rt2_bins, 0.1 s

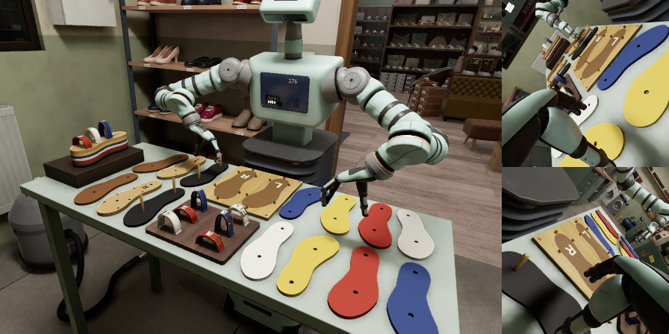R 345 -168 76, 5 1 -100, 0 100 1, 79, tips 13 -6 104, 18 85 106, 3 85 105. L 484 337 106, 7 -1 -100, 0 100 -1, 80, tips 13 7 104, 18 -85 105, 3 -86 105. Base. Camera 1151 446 473, -81 -44 -40, -49 87 3

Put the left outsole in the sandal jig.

0 128 128 128 128 128 128 7 128 128 128 128 128 128 128 128 128 128 128 126 128 128 128 2 128 128 128 128 128 128 128 128 128 128 128 128
